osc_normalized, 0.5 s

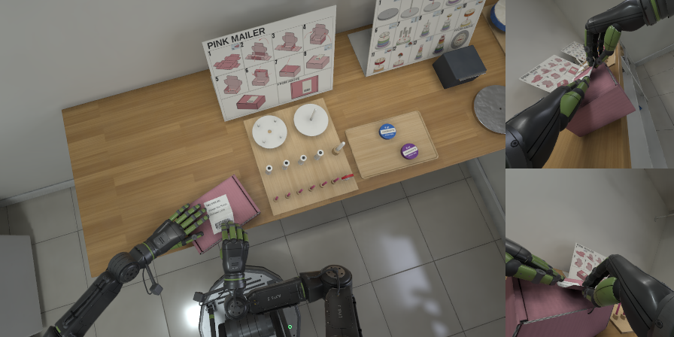R 444 -69 106, 82 -5 -58, 53 -33 78, 0, tips 15 38 124, 21 49 125, 4 54 126, -13 49 121, -28 49 109. L 470 57 40, 14 -33 -93, -36 86 -36, 25, tips 55 -104 74, 26 -143 97, 2 -144 111, -17 -144 98, -39 -123 85. Base. Camera 386 -142 1050, 22 -6 -97, -30 -95 0

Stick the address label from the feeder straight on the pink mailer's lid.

[-0.003, 0.005, 0.002, 0.000, 0.000, 0.000, 1.00, -0.007, -0.014, 0.004, -0.003, -0.008, -0.003, -0.002, 0.011, 0.002, 0.000, 0.000, 0.000, 0.000, 0.000, 0.000, -0.149, 0.170, -0.093, 0.000, 0.000, 0.000, 0.39, 0.000, 0.000, 0.000, 0.002, 0.006, -0.004, 0.010, -0.061, -0.058, 0.000, 0.000, 0.000, 0.000, 0.000, 0.000, 0.000, 0.000, 0.000]
